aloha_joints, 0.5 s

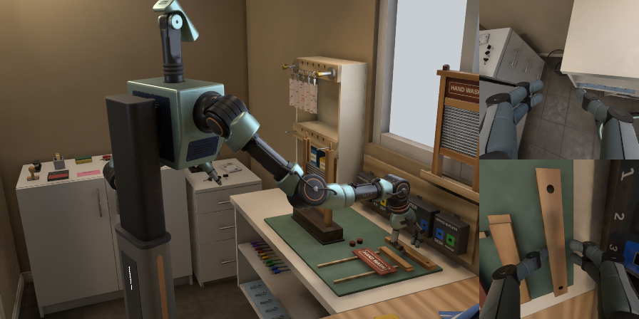R joints 28 32 57 27 -70 5, 589 -540 43, 29 -11 -95, 89 -34 31, 32, tips 0 -26 146, 12 24 146, -12 24 146. L joints -24 16 132 0 -72 84, 419 307 113, 59 14 -79, -19 -93 -31, 49, tips 0 33 145, 12 -33 146, -12 -33 146. Torso joints 801. Base. Camera -719 -1260 803, 60 74 -30, 77 -64 -3
[-0.422, 0.283, 2.305, -0.001, -1.254, 1.474, 0.39, 0.000, 0.033, 0.145, 0.012, -0.033, 0.146, -0.012, -0.033, 0.146, 0.480, 0.557, 0.987, 0.463, -1.224, 0.079, 0.26, 0.000, -0.026, 0.146, 0.012, 0.024, 0.146, -0.012, 0.024, 0.146, 0.801, 0.000, 0.000, 0.000]

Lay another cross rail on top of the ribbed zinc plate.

[-0.421, 0.283, 2.305, -0.001, -1.254, 1.474, 0.39, 0.000, 0.034, 0.145, 0.012, -0.033, 0.146, -0.012, -0.033, 0.146, 0.482, 0.629, 1.074, 0.550, -1.575, 0.087, 0.26, 0.000, -0.026, 0.145, 0.012, 0.024, 0.146, -0.012, 0.024, 0.146, 0.801, 0.000, 0.000, 0.000]
